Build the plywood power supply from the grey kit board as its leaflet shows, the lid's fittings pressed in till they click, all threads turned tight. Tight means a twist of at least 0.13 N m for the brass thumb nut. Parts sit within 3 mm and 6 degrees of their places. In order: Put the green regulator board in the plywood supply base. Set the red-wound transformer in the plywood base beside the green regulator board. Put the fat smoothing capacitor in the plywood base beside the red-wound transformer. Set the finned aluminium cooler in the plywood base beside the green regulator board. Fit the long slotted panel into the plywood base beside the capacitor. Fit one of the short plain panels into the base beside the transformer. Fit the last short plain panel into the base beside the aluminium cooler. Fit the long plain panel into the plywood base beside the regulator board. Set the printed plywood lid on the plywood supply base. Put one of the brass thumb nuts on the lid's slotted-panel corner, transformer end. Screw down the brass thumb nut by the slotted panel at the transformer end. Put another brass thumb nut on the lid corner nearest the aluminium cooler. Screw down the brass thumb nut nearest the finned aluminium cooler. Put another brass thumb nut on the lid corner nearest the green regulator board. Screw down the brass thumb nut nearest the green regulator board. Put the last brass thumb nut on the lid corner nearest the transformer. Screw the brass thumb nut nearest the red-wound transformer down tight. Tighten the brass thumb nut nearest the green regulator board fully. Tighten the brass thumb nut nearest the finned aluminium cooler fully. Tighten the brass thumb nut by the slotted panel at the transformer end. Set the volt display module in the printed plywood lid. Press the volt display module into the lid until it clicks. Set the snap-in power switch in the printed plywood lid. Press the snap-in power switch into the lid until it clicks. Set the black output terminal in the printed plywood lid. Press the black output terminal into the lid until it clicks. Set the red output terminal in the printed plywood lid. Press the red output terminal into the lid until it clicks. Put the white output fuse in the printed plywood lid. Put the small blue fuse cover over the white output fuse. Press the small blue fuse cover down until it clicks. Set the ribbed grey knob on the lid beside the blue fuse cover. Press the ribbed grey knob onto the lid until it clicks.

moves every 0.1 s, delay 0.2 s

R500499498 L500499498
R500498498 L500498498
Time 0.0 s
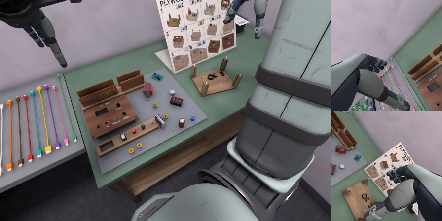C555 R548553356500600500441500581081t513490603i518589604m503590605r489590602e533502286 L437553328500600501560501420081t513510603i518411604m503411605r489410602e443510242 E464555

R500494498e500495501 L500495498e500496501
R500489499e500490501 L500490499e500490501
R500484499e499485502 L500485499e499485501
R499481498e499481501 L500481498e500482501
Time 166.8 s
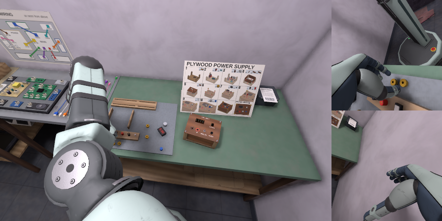C552 R631553207500600500568500573081t513490603i518589604m503590605r489590602e560503209 L431677341500600499431500572016t513481604i513441605m505463562r491466555e441574341 E543552

L501509499
L500503499
hold
hold
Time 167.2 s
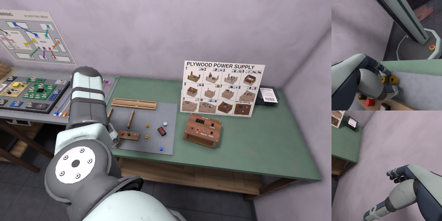C552 R631553207500600500568500573081t513490603i518589604m503590605r489590602e560503209 L431685341500600500431500572016t513481604i513441605m505463562r491466555e439581340 E543552

Lt500498500i500502500
Lt500494500i500506500
hold
Lt500495500i501506500
Lt500496500i501506500
Lt500496500i501506500
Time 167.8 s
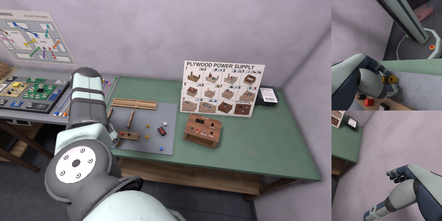C552 R631553207500600500568500573081t513490603i518589604m503590605r489590602e560503209 L431685341500600500431500572010t513477605i513445606m505464562r491466555e439581340 E543552

Lt500499499i500503499
Lt500494498i500506498m500500499r500500499
Lt501489496i501509496m500500497r500500497
Lt501489497
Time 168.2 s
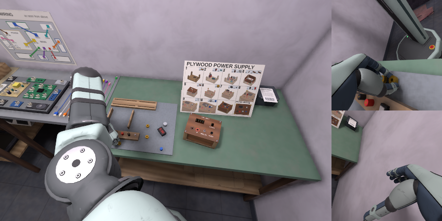C552 R631553207500600500568500573081t513490603i518589604m503590605r489590602e560503209 L431685341500600500431500572006t513475605i513449606m505464562r491466555e439581340 E543552

Lt501489497i502510497m500500497
L500498498m500500497r500500498
L500495498r500500498
L500487499m500500497r500500498
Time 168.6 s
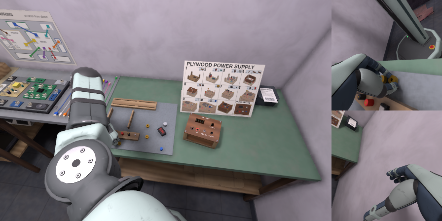C552 R631553207500600500568500573081t513490603i518589604m503590605r489590602e560503209 L431685341500600500431500572005t513474604i513449605m505463559r491466552e439581340 E543552

L500477500
L501463500500499500500m500500497r500499498
L503453500500498500500
L511456502500492500500
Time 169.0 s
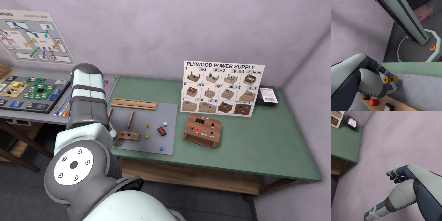C552 R631553207500600500568500573081t513490603i518589604m503590605r489590602e560503209 L430680341500600500431500572005t513474604i514449606m505463556r491466550e441577341 E543552

L521466505500485500500m500499498r500499498
L532481510500477500500
L540492514500471500500
L545498515500467500500
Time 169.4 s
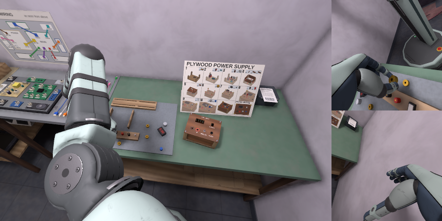C552 R631553207500600500568500573081t513490603i518589604m503590605r489590602e560503209 L435663343500600500423500564005t513474604i514449606m505463554r491465549e445563341 E543552

L546500515500467500500
L546499515500468500500
L546499515500467500500
L546499515500467500500
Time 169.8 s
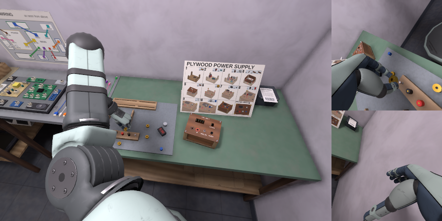C552 R631553207500600500568500573081t513490603i518589604m503590605r489590602e560503209 L453662349500600500403500523005t513474604i514449606m505462553r491464547e448555340 E543552

L545499514500467500500e511488498
L545498515500467500500
L545498515501467500500
L546499515501467500500
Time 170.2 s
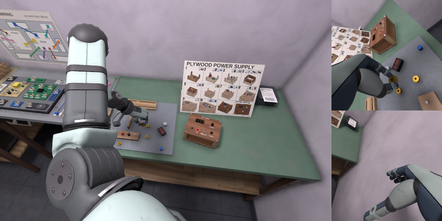C552 R631553207500600500568500573081t513490603i518589604m503590605r489590602e560502209 L472662357500600499403500475005t513474604i514449606m505462553r491464547e453550340 E543552

L546499515500467500500
L545499515500467500500
L545499516500466500500
L545499515501467501500
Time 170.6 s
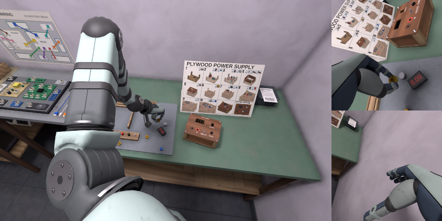C552 R631553207500600500568500573081t513490603i518589604m503590605r489590602e560503209 L491662364500600499425499433005t513474604i514449606m505462553r491464547e464547339 E543552

L545498516501467501500
L545498516501466500500
L544499516501465500500
L541499515500467500500
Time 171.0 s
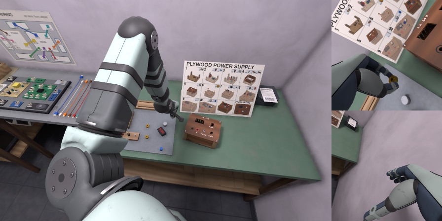C552 R631553207500600500568500573081t513490603i518589604m503590605r489590602e559502209 L511661371500600499464499407005t513474604i514449606m505462553r491464547e485546336 E543552

L537499513500470500500
L525499509501479500500
L513499504501489500500
L503499502500496500500
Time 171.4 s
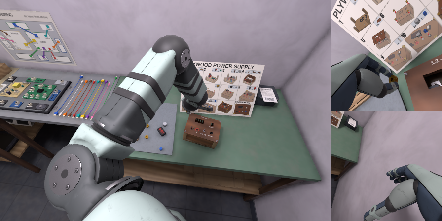C552 R631554207500600500568500573081t513490603i518589604m503590605r489590602e559502209 L528661378501600499510499400005t513474604i514449606m505462553r491464547e503554330 E543552

hold
hold
Lt502491497
hold
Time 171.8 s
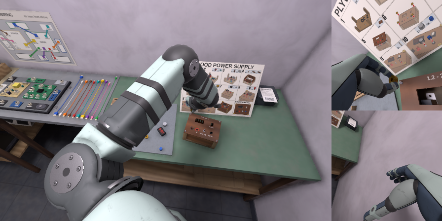C552 R630554207500600500568500573081t513490603i518589604m503590605r489590602e559502209 L532661380501600500520500402005t513474604i514449606m505462553r491464547e507557329 E543552

hold
L498499500
L497499500
hold
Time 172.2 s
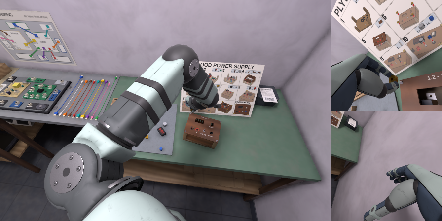C552 R631554207500600500568500573081t513490603i518589604m503590605r489590602e559502209 L532661380501600500520500402005t514474604i514449606m505462553r491464547e507557329 E543552

hold
hold
L499503499501500500500
L500506499502500501500
